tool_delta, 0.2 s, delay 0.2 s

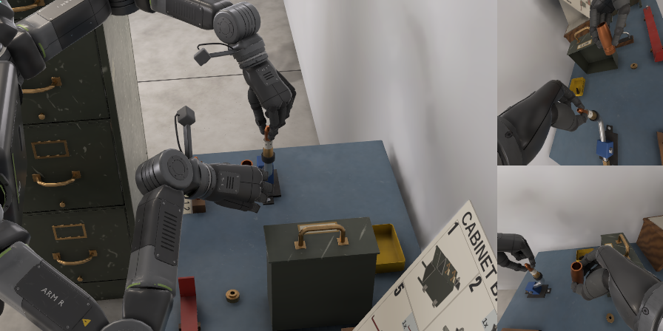R -31 955 1127, 12 70 71, 98 0 -17, 20, tips 15 29 124, 21 64 125, 4 63 125, -12 59 122, -28 61 110. L 8 977 1302, 0 100 0, -63 0 77, 0, tips 15 -36 124, 16 -58 126, 7 -45 63, -10 -42 56, -22 -42 51. Base. Camera 1185, -2 63 77, 100 3 0

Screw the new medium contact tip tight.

R500500499500500500485t502515496i499489496m501495498r500500500 L500500500500500597499t501488495i502513496m500500500r500500500l500500500 B500500500
